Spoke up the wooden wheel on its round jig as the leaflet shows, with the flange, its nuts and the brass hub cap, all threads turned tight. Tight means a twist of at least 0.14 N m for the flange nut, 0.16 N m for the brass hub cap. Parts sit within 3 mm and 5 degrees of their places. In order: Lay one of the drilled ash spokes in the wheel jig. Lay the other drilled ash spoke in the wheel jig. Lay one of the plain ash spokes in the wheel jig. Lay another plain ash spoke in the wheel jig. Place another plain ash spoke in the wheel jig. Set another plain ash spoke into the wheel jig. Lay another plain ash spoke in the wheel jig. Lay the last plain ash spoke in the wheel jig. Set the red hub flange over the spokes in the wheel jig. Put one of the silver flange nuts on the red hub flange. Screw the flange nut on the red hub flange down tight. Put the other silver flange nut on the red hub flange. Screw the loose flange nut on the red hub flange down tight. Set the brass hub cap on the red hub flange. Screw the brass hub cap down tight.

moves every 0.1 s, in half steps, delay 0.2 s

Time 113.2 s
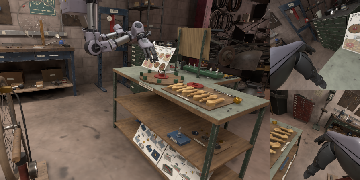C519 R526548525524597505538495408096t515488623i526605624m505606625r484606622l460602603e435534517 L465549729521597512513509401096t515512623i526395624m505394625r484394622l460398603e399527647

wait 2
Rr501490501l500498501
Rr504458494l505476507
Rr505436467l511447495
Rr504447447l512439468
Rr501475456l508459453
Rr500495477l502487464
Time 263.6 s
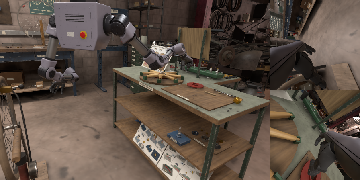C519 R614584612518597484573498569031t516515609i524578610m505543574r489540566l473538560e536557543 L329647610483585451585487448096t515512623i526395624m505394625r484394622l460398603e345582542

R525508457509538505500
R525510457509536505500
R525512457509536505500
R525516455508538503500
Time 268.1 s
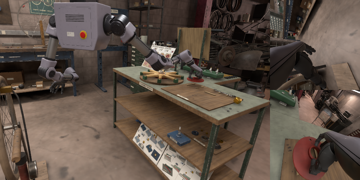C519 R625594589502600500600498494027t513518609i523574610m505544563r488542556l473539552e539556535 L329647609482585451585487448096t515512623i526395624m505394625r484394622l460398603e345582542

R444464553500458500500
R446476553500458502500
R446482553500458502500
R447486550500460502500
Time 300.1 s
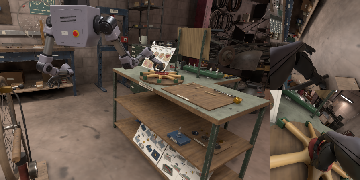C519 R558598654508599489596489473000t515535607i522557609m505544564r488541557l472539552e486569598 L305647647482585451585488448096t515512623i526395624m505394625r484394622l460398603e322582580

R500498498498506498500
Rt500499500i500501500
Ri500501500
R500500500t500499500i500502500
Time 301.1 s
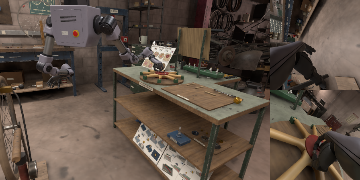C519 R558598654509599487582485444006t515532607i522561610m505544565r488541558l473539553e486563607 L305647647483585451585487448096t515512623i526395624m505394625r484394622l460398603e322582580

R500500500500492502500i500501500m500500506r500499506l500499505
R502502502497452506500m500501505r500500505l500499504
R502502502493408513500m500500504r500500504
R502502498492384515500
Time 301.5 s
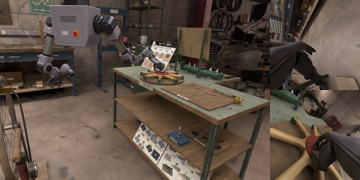C519 R558598654508599487584486448006t515532608i522561610m505543571r489540563l473538557e486563607 L305647647483585451585487448096t515512623i526395624m505394625r484394622l460398603e322582580

R502500498492380515500r500500501
R502500502492378515500
R502500504494376515500
R502500502494376515500
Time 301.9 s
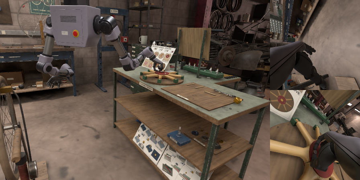C519 R558598654508599487597496525006t516532608i522561610m505543574r489540566l473537559e488572589 L305647647483585451585487448096t515512623i526395624m505394625r484394622l460398603e322582580

R502500502494378515500
R502500502494376517500
R500500502494384517500
R500500502497426510500
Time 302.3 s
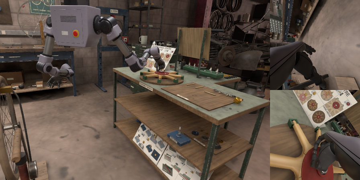C519 R559598655509599488542507590006t516532608i522561609m505543574r489540566l473537559e503569572 L305647647483585451585487448096t515512623i526395624m505394625r484394622l460398603e322582580

Rt500502500i500499501
Rt500505500i500495500
Rt500502500
Rt500500499i500499499
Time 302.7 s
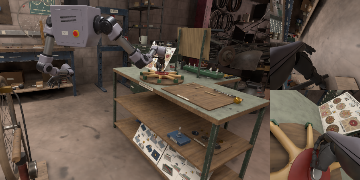C519 R559598655508599489500511599005t516532609i522561610m505543574r489540566l473537559e512561571 L305647647483585451585487448096t515512623i526395624m505394625r484394622l460398603e322582580

Rt501503498i500498498m500500499r500500499
Rt501507496i500495496m500500497r500500497l500500498
R500500498502508500500t501510496i499492496
R500500498504548496500m500500497r500500497l500500497
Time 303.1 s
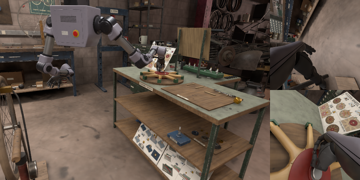C519 R559598655508599490500510599002t515533608i522558609m505543573r489540565l473537559e512561571 L305647647483585451585487448096t515512623i526395624m505394625r484394622l460398603e322582580

R500500498507592489500i499492496m500500497r500500497
R500500498508616485500t502508497i499491496m500500497l500500498
R500500498510620485500t502509497m500500497r500500497l500500498
R500500498508624485500m500500497r500501497l500500498
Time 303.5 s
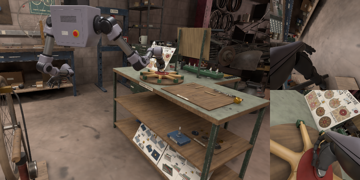C519 R559598654508599490541507591000t514536607i522557609m505543569r489540561l473537556e508565569 L305647647483585451585487448096t515512623i526395624m505394625r484394622l460398603e322582580

R498500498508624483500
R496500498506624483500t503509496i499492495m500500497r500501498l500501498
R496500498506620483500
R498500500506622485500m500501498r500501498l500501498
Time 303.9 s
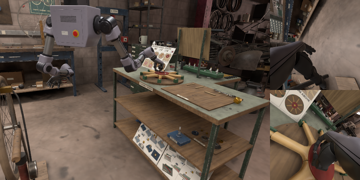C519 R558598654508599490596495527000t514536608i522557610m505543566r488541558l473537554e492573582 L305647647482585451585488448096t515512623i526395624m505394625r484394622l460398603e322582580

R496498500506616485500t502506497i499493496r500501499
R498498500503576490500t501502499i500498499m500500501r500500501l500500501
Rt500499500i500501500r500499501
R500498500498506498500
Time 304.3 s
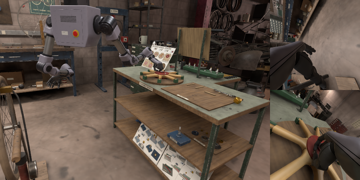C519 R558598654509599488585487449000t514536607i522557610m505544564r488542556l473538552e486565603 L305647647482585451585488448096t515512623i526395624m505394625r484394622l460398603e322582580

Rt500499500i500501500
Ri500501500
Rt500498500i500502500
hold
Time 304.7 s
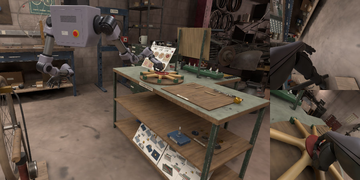C519 R558598654509599487581485444003t514534608i522559610m505544565r488541557l473538553e486563607 L305647647483585451585487448096t515512623i526395624m505394625r484394622l460398603e322582579

hold
Rt501499501i500501500m500500503r500500503l500499502
Rm500500506r500499505l500499504
Rm500500506r500499506l500499504
Rt501500500m500500504l500500503
Rt501500500m500500502
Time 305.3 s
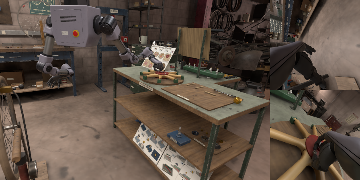C519 R558598654509599487582485444006t514532608i522561610m505543569r489540561l473537556e486563607 L305647647483585451585487448096t515512623i526395624m505394625r484394622l460398603e322582580

hold
R500500500500492502500t501500500
R500502500497452508500
R502502500493408513500m500500501r500500501
R502502498492384515500r500500502l500500501
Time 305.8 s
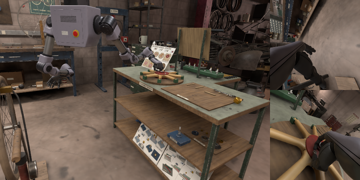C519 R558598654509599487583486446006t515532608i522561610m505543572r489540564l473537558e486563607 L305647647483585451585487448096t515512623i526395624m505394625r484394622l460398603e322582580

R502500498492380515500m500500501
R504500502492378515500m500500501
R502500502494378515500
R502500502494378515500
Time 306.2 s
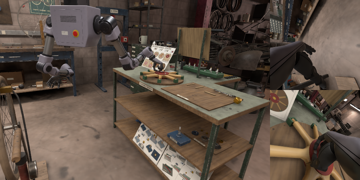C519 R558598654508599487599494515005t516532608i522561610m505543573r489540565l473537559e488572589 L305647647483585451585487448096t515512623i526395624m505394625r484394622l460398603e322582580

R502500502494378515500
R502500502494378517500
R500502502496388517500
R500500502499428510500
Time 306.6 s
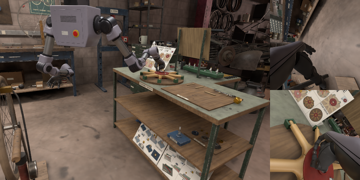C519 R559598655509599488552506585005t516532608i522561609m505543574r489540566l473538559e503568571 L305647647483585451585487448096t515512623i526395624m505394625r484394622l460398603e322582580

Rt500501500i500499500
R498500498500494502500t500505500i500495500
hold
R502500500t500499500i500500499
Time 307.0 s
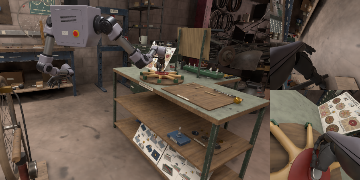C519 R559598655508599490500510599005t516532608i522561610m505543574r489540566l473538559e512561570 L305647647483585451585487448096t515512623i526395624m505394625r484394622l460398603e322582580

Rt501502498i500497497m500500499r500500499
Rt501506497i500494496m500500497r500500497l500500498
R500500500500508500500t501509496i499492496
R500500498504548496500m500500497r500500497l500500497
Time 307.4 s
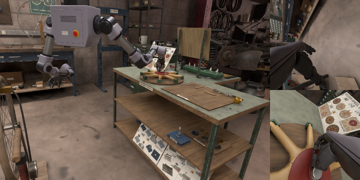C519 R559598655508599490500510599003t516533608i522559609m505543574r489540566l473538559e512561570 L305647647483585451585487448096t515512623i526395624m505394625r484394622l460398603e322582580

R500502496507592489500t501509496i499491495m500500497r500500497
R498502496508616485500t501509497m500500497l500500498
R498502496508622485500t501508497m500500497r500500497l500500498
R498502498508622485500i499490495m500500497r500501497l500500498
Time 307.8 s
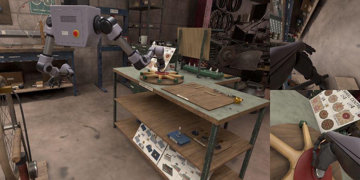C519 R559598655507599490531508595001t515535607i522558609m505543570r489540562l473538556e508565569 L305647647483585451585487448096t515512623i526395624m505394625r484394622l460398603e322582580

R498502498508624485500
R496500498508622483500m500500497r500501498l500501498
R496500500506624483500
R496502502506622485500m500501498r500501498l500501498
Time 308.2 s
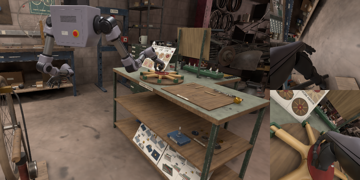C519 R559598654508599489592497538000t515535607i522558610m505544566r488541558l473538554e492573582 L305647647482585451585488448096t515512623i526395624m505394625r484394622l460398603e322582580

R496500502506614485500t502506498i499493496r500501499
R498498500503572490500t502502500i500498499m500500501r500500501l500500501
R498498500499532494500t501500500i500501500r500499501
R498500500500506498500t501499499i500502500
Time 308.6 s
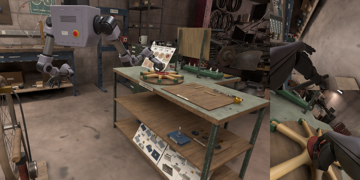C519 R558599654508599488589487456000t513535607i522557609m505544564r488542556l473539552e486566603 L305647647482585451585488448096t515512623i526395624m505394625r484394622l460398603e322582580

R500500500i500502500
Rt500498500
Rt500498500i500502500
hold
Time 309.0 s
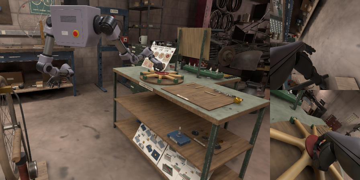C519 R558598654509599487582485444003t514534607i522559610m505544565r488541557l473539553e486563607 L305647647483585451585487448096t515512623i526395624m505394625r484394622l460398603e322582580

Rm500500501r500500501
Rt501500501m500499505r500499505l500499503
Rt501500501m500500506r500499506l500499504
Rt501500501m500500506r500499506l500499505
Rm500500504r500500504
R500500500498492502500m500500503
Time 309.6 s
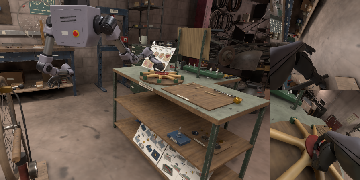C519 R558598654509599487582485444005t515532608i522561610m505543569r489540561l473538556e486563607 L305647647483585451585487448096t515512623i526395624m505394625r484394622l460398603e322582580

R500502502497452506500
R502502502493410513500
R502502498492384515500r500500501
R502500498492378515500
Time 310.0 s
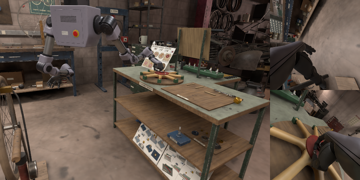C519 R558598654508599487588487455005t515532608i522561610m505543573r489540565l473537559e486565604 L305647647483585451585487448096t515512623i526395624m505394625r484394622l460398603e322582580

R502500502494378515500
R502500504494378515500
R502500502494378515500
R502500502494378515500
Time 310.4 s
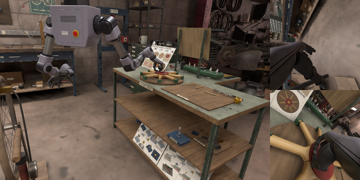C519 R558598654508599488593497536005t515532608i522561610m505543574r489540566l473537559e491573584 L305647647483585451585487448096t515512623i526395624m505394625r484394622l460398603e322582580

R502500502494376517500
R500502502494388515500
R500500502497426510500i500501501
R498500500501470506500t500501500i500499500m500500501l500500501
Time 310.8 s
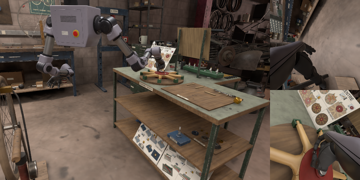C519 R559598655508599488533508594005t515532608i522560609m505543574r489540566l473537559e507566570 L305647647483585451585487448096t515512623i526395624m505394625r484394622l460398603e322582580

Rt500505500i499495500
hold
Rt500501500
Rt501502498i500498498m500500499r500500499l500500499
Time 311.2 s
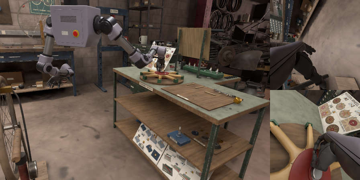C519 R559598655508599490500510599004t515533608i522559609m505543574r489540566l473537560e512561570 L305647647483585451585487448096t515512623i526395624m505394625r484394622l460398603e322582580

Rt502506497i500495496m500500497r500500497l500500497
R502502500500508500500t502510495i500492494
R502502498503548494500t501508496m500500497r500500497
R500500498507590489500t501509496i499491495m500500497r500500497l500500498
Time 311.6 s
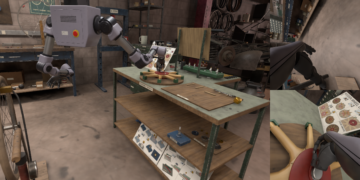C519 R559598655507599490501510599001t515535608i522558609m505543573r489540564l473537558e512561570 L305647647483585451585487448096t515512623i526395624m505394625r484394622l460398603e322582580

R500500496508616485500t501509497m500500497l500500498
R500500496508622485500m500500497r500500497l500500498
R500500498508622485500m500500497r500500497l500500498
R500500498508622483500
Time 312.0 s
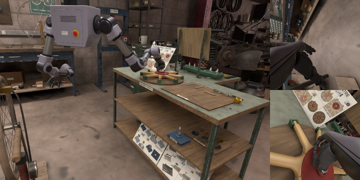C519 R559598654508599490560504580000t515536607i522558610m505543569r489540561l473537555e504568570 L305647647483585451585487448096t515512623i526395624m505394625r484394622l460398603e322582579

R498500498506622483500m500500497r500501498l500501498
R498500500506622483500
R498498500506624483500t503508497m500500497r500501498l500501498
R496498500506616485500t503506498i500493496r500501499
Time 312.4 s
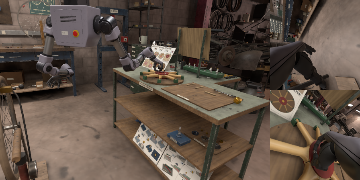C519 R558599654508599489600493507000t514536607i522557609m505544566r488540558l473538553e489573587 L305647647482585451585488448096t515512623i526395624m505394625r484394622l460398603e322582580

R498496500505574489500t502502500i500498499m500500501r500499500l500500501
R500498498501530494500t501499500i500500499r500499501
R500498498i500501499
Rt501499499
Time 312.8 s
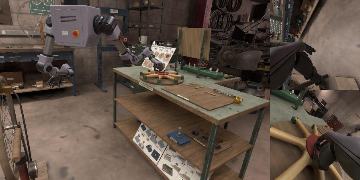C519 R558598654508599488582486445000t513535608i522557610m505543564r488541557l473538553e486563606 L305647647483585451585487448096t515512623i526395624m505394625r484394622l460398603e322582580

Ri500502500
Rt500498500i500502500
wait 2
Rt501500500i500501500m500500502r500500502l500499501
Rt501500500m500500505r500500505l500499503
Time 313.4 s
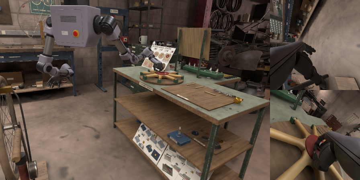C519 R558598654509599487582485444005t514533608i522560609m505544566r489540558l473538553e486563607 L305647647483585451585487448096t515512623i526395624m505394625r484394622l460398603e322582580

Rm500500506r500499506l500499504
Rt501499501m500500506r500500505l500500504
R500500500498494500500r500500504l500500503
R502502502497454506500
R502502502493408513500m500500501
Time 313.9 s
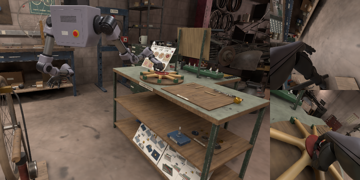C519 R558598654509599487582485445005t515532608i522561609m505543572r489539563l473537557e486563607 L305647647483585451585487448096t515512623i526395624m505394625r484394622l460398603e322582580

R502502498492384515500
R502502498492378515500
R502500502492376515500
R502500502492378515500
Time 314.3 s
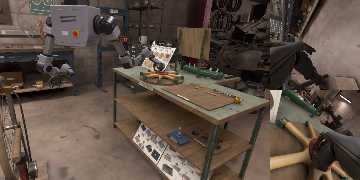C519 R558598654508599488599491493005t515532608i522561609m505543574r489540566l473537559e487571594 L305647647483585451585487448096t515512623i526395624m505394625r484394622l460398603e322582580

R502500502494376515500
R502500502494378517500
R502500502494376517500
R500500502494384515500i500501501
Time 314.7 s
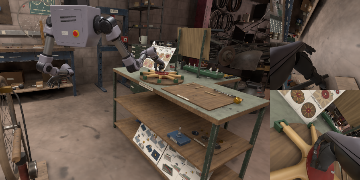C519 R559598655509599488570503572006t515532608i522561609m505543574r489540566l473537559e498571575 L305647647483585451585487448096t515512623i526395624m505394625r484394622l460398603e322582580

R500500500497424510500
R498500500501470506500t500502500i500500501
Rt500505500i499495500
hold
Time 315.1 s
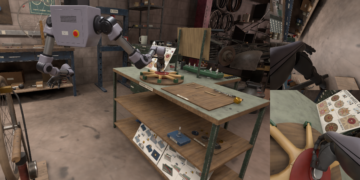C519 R559598655509599489502511599006t515532609i522561609m505543574r489540566l473537559e511561570 L305647647483585451585487448096t515512623i526395624m505394625r484394622l460398603e322582580

Rt500499500i499495500
Rt501501499i500499499
Rt501506497i499496497m500500498r500501498l500501498
Rt502510495i500493495m500500497r500500497l500500497
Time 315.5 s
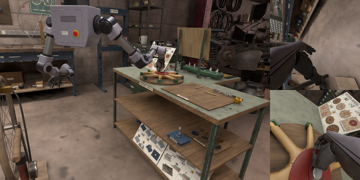C519 R559598655507599490500510599003t515533609i522558610m505543574r489540566l473537559e512561570 L305647647483585451585487448096t515512623i526395624m505394625r484394622l460398603e322582580

Ri499492495m500500497
R502500500500508500500t501510496i499490495m500500497r500500497l500500498
R502502498503548494500m500500497r500500497l500500498
R502502496507592489500t501509496m500500497l500500498
R498502496508614485500m500500497r500500497l500500498
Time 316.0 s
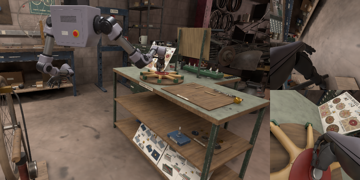C519 R559598655507599490502510599001t515535608i522558609m505543571r489540563l473537556e512561570 L305647647483585451585487448096t515512623i526395624m505394625r484394622l460398603e322582580

R498502496508622485500
R498502498508622485500t502508497i499490494m500500497r500501497l500501498
R498502498508624485500
R496502498508624483500
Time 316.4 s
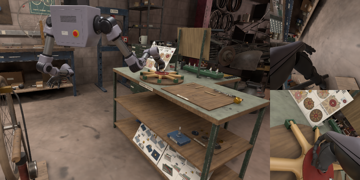C519 R559598654508599489568502574000t515536607i522558610m505543567r489540559l473538554e500570573 L305647647483585451585487448096t515512623i526395624m505394625r484394622l460398603e322582580

R496502500508624483500m500501498r500501499l500501499
R496502502506622485500
R496502502506612485500t502507498i500493496
R498500502503574490500t501503499i500498499m500499501
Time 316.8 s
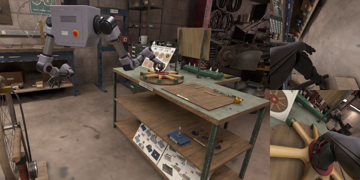C519 R558598654508599489599491495001t514535607i522557610m505544565r488541557l473539552e487571593 L305647647482585451585488448096t515512623i526395624m505394625r484394622l460398603e322582580

Rt501500500i500501500r500499501l500499501
R500500500t501499500
Ri500502500
Rt500499500
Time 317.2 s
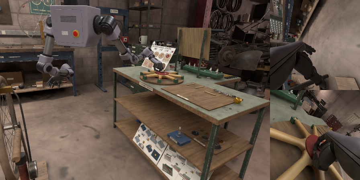C519 R558598654509599487582486444001t514535608i522557610m505543564r488542557l473539552e486563607 L305647647483585451585487448096t515512623i526395624m505394625r484394622l460398603e322582580

Rt500498500i500502500
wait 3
R500502500497456506500
R502502502493410513500
R502502498491388513500t501500500i500501500m500500504r500500503l500500502
